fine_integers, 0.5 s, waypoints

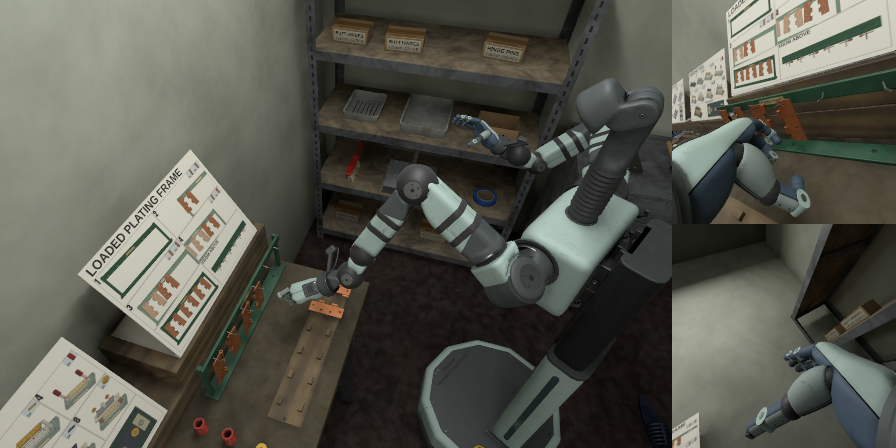R 479 -177 335, 38 91 17, 83 -41 37, 81, tips 13 -10 103, 18 89 104, 3 90 105, -11 90 102. L 515 494 100, 54 5 -84, -24 -95 -21, 32, tips 13 -8 91, 13 -70 92, 5 -36 62, -8 -34 55. Base. Camera -70 869 1103, 50 -47 -73, -68 -73 -1
47903,-17695,33502,-12127,-12043,-18790,8060,1251,-1033,10330,1776,8898,10428,329,8962,10528,-1056,8989,10218,51465,49426,10006,-28531,4442,-8329,3228,1294,-849,9133,1299,-7044,9202,521,-3629,6230,-837,-3378,5535,0,0,0

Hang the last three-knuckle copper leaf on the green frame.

47914,-17672,33496,-12130,-12051,-18791,8060,1251,-1032,10330,1776,8896,10428,329,8961,10529,-1056,8988,10219,50111,44029,9173,-27115,16974,-1352,3282,1318,-779,9200,1318,-7058,9204,524,-3626,6182,-836,-3391,5505,1,23,3
